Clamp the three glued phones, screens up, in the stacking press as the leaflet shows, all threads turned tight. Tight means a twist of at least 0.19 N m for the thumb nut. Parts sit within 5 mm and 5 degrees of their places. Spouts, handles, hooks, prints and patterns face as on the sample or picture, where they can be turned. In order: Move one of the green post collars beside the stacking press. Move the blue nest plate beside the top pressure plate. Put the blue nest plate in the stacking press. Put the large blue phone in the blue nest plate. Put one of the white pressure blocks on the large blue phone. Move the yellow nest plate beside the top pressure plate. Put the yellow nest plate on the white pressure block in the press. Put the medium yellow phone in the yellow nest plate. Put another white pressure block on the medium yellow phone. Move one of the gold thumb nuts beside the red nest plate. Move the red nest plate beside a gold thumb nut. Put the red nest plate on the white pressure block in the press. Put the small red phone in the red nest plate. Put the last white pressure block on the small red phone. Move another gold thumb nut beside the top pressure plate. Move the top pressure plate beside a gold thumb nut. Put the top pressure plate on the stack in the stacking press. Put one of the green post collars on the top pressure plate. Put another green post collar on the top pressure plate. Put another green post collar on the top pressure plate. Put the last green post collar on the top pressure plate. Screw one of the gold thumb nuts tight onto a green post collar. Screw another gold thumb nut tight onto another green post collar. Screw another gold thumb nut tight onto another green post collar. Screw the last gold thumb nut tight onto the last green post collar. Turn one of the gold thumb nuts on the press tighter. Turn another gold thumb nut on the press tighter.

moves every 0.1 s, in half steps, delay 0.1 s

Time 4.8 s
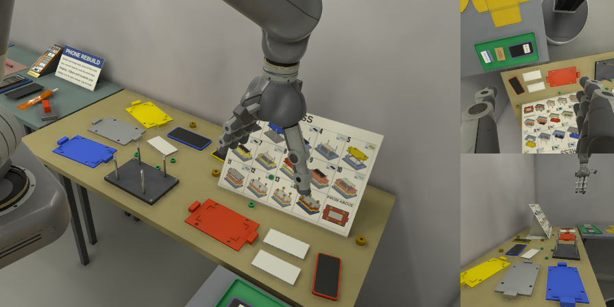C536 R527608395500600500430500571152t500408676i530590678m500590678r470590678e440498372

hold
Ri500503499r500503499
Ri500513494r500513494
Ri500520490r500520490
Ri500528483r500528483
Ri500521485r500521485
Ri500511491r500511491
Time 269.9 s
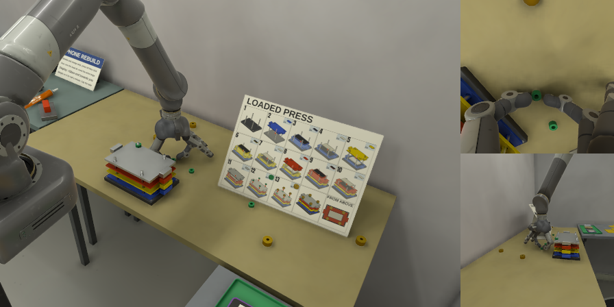C536 R465697509501600501591499542017t500479658i530624657m500520660r470625657e432546463

Rt500503500m500496500
Rt500504500m500496501
Rt500504500m500496501
Rt500499500m500499500
R500502500t500502498i500498502m500495497r500498502
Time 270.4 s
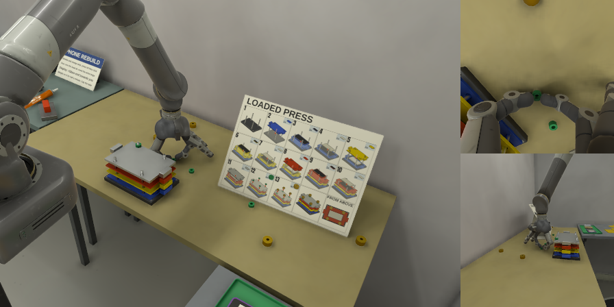C536 R465697509501600501591499542010t500482659i530624657m500515661r470625657e432546463

Rt500504496i500493506m500491494r500494505
Rt500504497i500493506m500494496r500493506
Rt500505497i500492506m500492496r500492506
Rt500506497i500493505r500492506
Ri500493505m500491496r500492506
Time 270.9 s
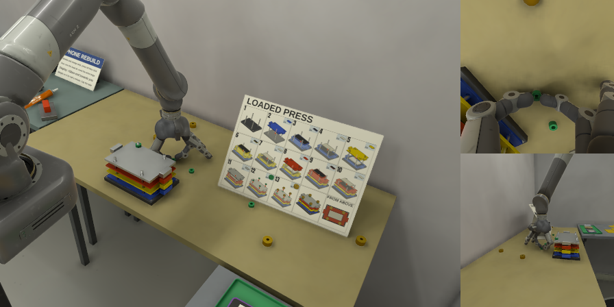C536 R465697509501600501591499542010t500481658i530616664m500515660r470616663e432546463

Rt500507497i500492505m500490495r500492505
Ri500492505m500489495r500492505
R500498500i500493504m500489494r500492505
R498496499t500508496i500492505m500488494r500493504
R498494499500500500500t500509495i500492504m500487493r500492504
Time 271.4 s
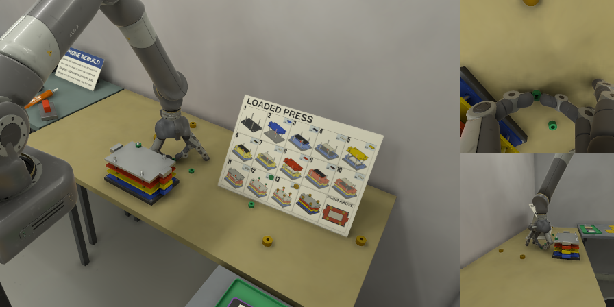C536 R466697509501600501591498542010t500481658i530607670m500515660r470607670e432546463

R500492500i500493504m500486493r500493504
R500488500t500510495i500493503m500485492r500493503
R500484500
R500482500i500496502r500496502
R500486500
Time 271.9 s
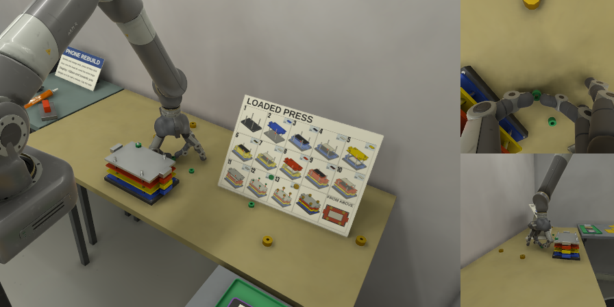C536 R465694509502600501591498542009t500482659i530597675m500514660r470597675e431543461

R500490500
hold
hold
hold
R501490498
